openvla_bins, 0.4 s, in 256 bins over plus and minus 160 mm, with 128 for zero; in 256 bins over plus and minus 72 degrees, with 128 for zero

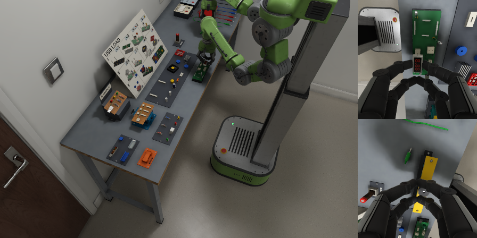R 177 -605 1675, 1 58 81, 99 13 -10, 0, tips 18 -7 146, 18 6 146, -18 5 146, -18 -8 146. L 159 -337 1554, 5 49 87, -93 -30 22, 11, tips 18 13 145, 18 -14 145, -18 -5 146, -18 4 146. Base. Camera 1997, -1 -58 -81

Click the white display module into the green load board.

128 128 128 128 128 128 0 128 128 128 128 128 128 128 128 128 128 128 128 128 132 133 128 128 128 0 128 128 128 128 128 128 128 128 128 128 128 128 128 128 128
